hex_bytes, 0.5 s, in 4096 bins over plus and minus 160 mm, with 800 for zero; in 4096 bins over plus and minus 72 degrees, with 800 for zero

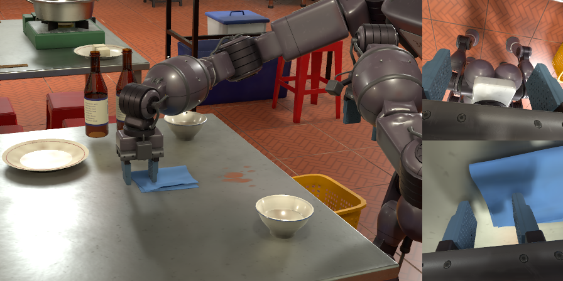R -137 630 1425, 0 100 1, 95 0 32, 46. L 332 472 1353, 0 100 0, -38 0 93, 94. Camera 1273, 1 36 93, 100 -3 0

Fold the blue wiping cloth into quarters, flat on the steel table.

8188098927FE7FF7EC819800802800800800800000
